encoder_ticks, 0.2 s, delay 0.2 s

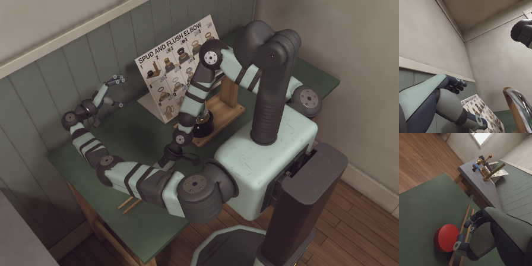R joints 114 -14 35 109 -4 14 -57, 340 123 846, -1 0 -100, 18 98 0, 9, tips 15 24 91, 15 54 92, 6 37 62, -8 33 55. L joints 72 21 91 35 -34 -77 -42, 600 56 1066, -32 -86 -38, -42 50 -76, 76, tips 13 5 104, 18 -84 106, 3 -83 105, -10 -83 102. Torso joints 755. Base. Camera -239 533 2013, 43 -44 -79, -72 -70 0
3344,1884,2446,3285,1997,2211,1401,9,15,24,91,15,54,92,6,37,62,-8,33,55,2872,2287,3082,2444,1663,1173,1567,76,13,5,104,18,-84,106,3,-83,105,-10,-83,102,755,0,0,2048

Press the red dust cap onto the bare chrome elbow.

3344,1884,2446,3285,1997,2211,1401,71,15,-7,104,18,87,105,5,78,105,-8,33,55,2872,2287,3082,2444,1663,1173,1567,76,13,5,104,18,-83,105,3,-83,105,-10,-83,102,755,0,0,2048
